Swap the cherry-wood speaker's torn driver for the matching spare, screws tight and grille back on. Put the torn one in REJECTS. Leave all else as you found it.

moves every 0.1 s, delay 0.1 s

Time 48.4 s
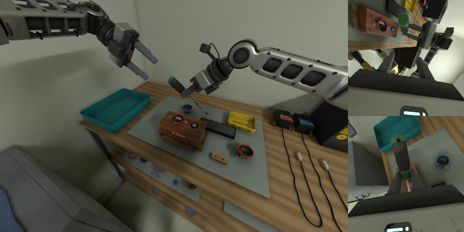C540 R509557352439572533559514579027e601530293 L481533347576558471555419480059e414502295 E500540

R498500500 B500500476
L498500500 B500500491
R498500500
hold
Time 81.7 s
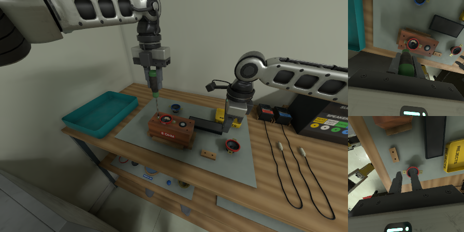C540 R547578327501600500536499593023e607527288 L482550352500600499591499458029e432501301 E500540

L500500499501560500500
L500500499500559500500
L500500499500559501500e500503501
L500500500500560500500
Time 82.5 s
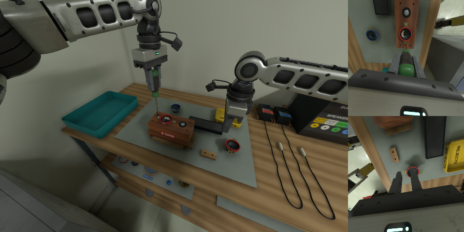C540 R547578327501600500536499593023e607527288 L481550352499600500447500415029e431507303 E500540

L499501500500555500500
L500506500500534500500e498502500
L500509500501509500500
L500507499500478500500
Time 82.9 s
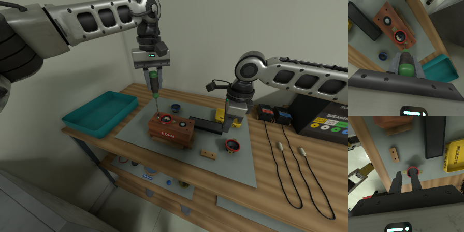C540 R547578328501600500536499593023e607527288 L481551352500600501404500473029e430509303 E500540

L500507500499452500500
L500506501498441500500
L500505500499440501500
L500505500499439501500
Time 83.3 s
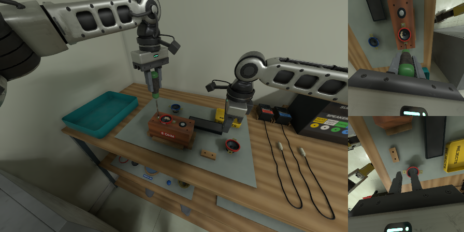C540 R547578328501600501536499593023e607528288 L481551352500600501442501419029e429508303 E500540

L500505500499439501500
L500505500498439501500e504494498
L500505500498439500500e503493498
L500505500498439500500
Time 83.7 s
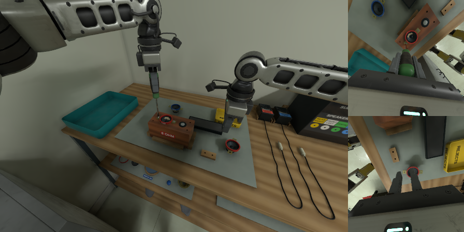C540 R547578328501600500536499593023e607528288 L482551352500600501527501404029e430505302 E500540

L500505500498439500500
L500505500498439500500
L500505499498439500500
L500505499498439500500
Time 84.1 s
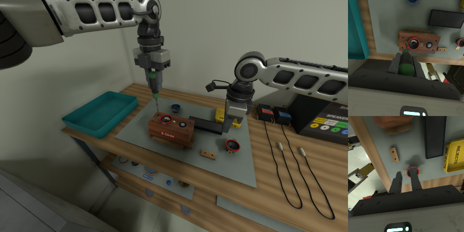C540 R547578328501600501536499593023e607528288 L482551353500600501592500461029e431503301 E500540

L500505499498439500500e503494497
L499505499498439499500e503493497
L500505499498439499500e503493497
L500505499498439499500
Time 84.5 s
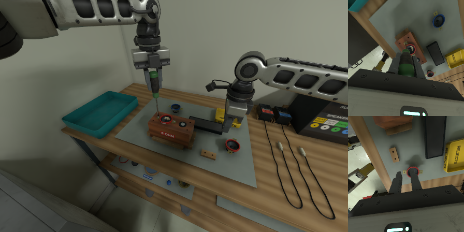C540 R547578328501600500536499593023e607527288 L481551353500600501588499548029e432499300 E500540

L500505499498440499500
L500505499498440499500
L501505499499439499500
L501505499499439499500
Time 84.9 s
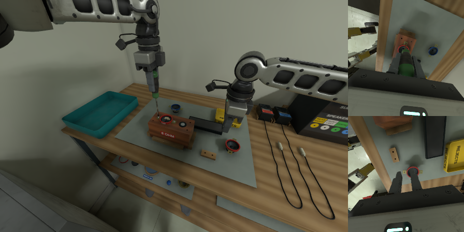C540 R547578328501600501536499593023e607528288 L481551353500600501517499598029e433496298 E500540

L501505499499443499500
L501505500499464499500
L501505500499486500500
hold
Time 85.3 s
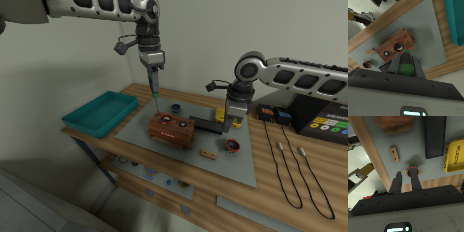C540 R547578328501600501536499593023e607528288 L481551352500600501455499589029e435493297 E500540

hold
L500500500500501499500
L501495500500507499500
L501494500500525500500e500500500
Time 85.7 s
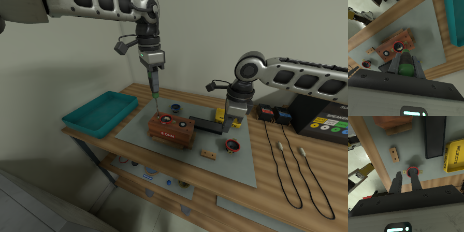C540 R547578328501600500536499593023e607528288 L481551352500600501454499589029e435493297 E500540

L501497500500545500500e499504502
L501500501500555500500
L500500501500558500500
L500500501501560500500
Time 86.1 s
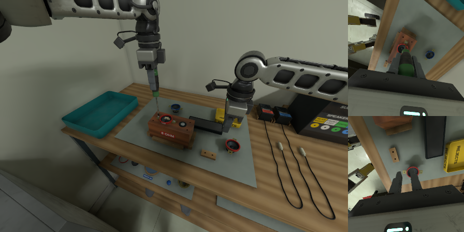C540 R547578327501600500536499593023e607527288 L481549352501600500510500599029e434494297 E500540

L500500500501560500500
L501500500500560500500
L501500500500560500500
L501500500500559500500
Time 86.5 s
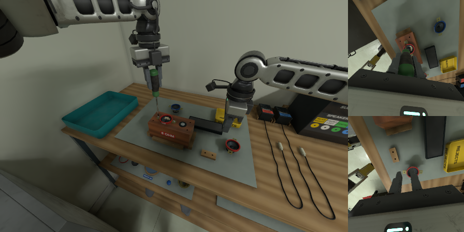C540 R547578328501600500536499593023e607527288 L481549353501600499590500544029e433499299 E500540

L501500499501559500500e499504502
L501500499501560500500
L500499499501560500500
L500500499500560500500
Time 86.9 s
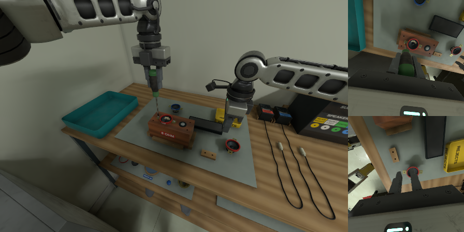C540 R547578327501600500536499593023e607527288 L482549352500600500595500468029e432501301 E500540

L500501499500560500500
L500500499500559500500
L500500499500559500500
L500500499500560500500e499502501
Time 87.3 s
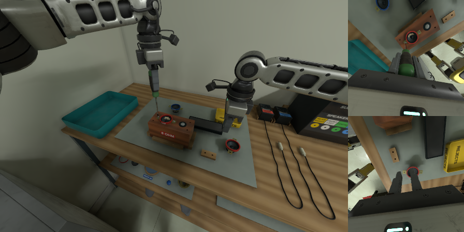C540 R547578327501600500536499593023e607527288 L482549352500600499523500403029e431505302 E500540

L499500499500560500500
L499500500501560500500
L499500500501560500500
L499499500500560500500
